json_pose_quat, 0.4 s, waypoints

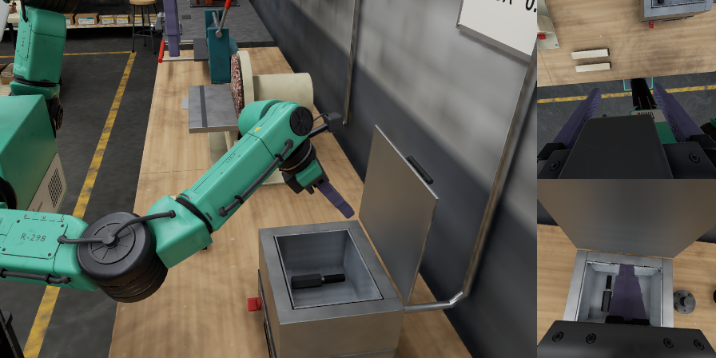R 653 -101 323, 63 0 -77, 1 -100 1, 0. L 375 113 571, 0 0 -100, 0 -100 0, 80. Camera 414 -746 792, 13 85 -52, 99 -15 0
{"right": {"position": [0.653, -0.101, 0.323], "rotation": [0.001, 0.942, 0.006, 0.336], "gripper": 0.000}, "left": {"position": [0.375, 0.113, 0.571], "rotation": [0.000, 1.000, 0.000, 0.000], "gripper": 0.080}}

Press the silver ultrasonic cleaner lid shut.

{"right": {"position": [0.725, -0.181, 0.447], "rotation": [0.001, 0.885, 0.008, 0.465]}, "left": {"position": [0.374, 0.113, 0.572], "rotation": [0.000, 1.000, 0.000, 0.001]}}
